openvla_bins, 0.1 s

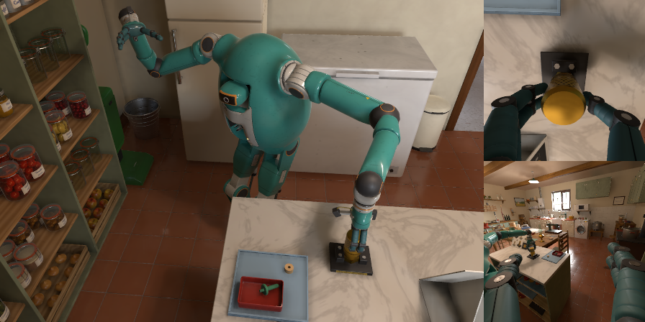R -373 -439 1397, 39 63 -67, -92 25 -30, 126, tips 0 -75 146, 12 74 147, -12 74 147. L 351 244 1190, 2 78 63, 15 -63 76, 50, tips 0 34 146, 12 -32 147, -12 -34 147. Base. Camera 1047, -2 -78 -63

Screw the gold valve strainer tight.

128 128 128 128 128 128 255 128 128 128 128 128 128 128 128 128 128 128 128 127 104 109 113 128 129 128 128 127 128 128 127 128 128 128 128
